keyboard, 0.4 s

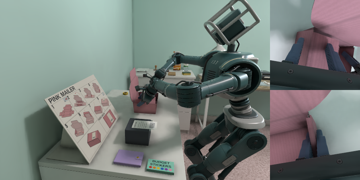R 63 442 1237, -55 83 9, 18 1 98, 9. L 25 402 1022, -45 69 56, 15 -56 81, 47. Base. Camera 483, 0 30 95, 100 1 0

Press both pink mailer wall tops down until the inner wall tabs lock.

R> x3 L> d1 f31 w5 k25 j5 x6
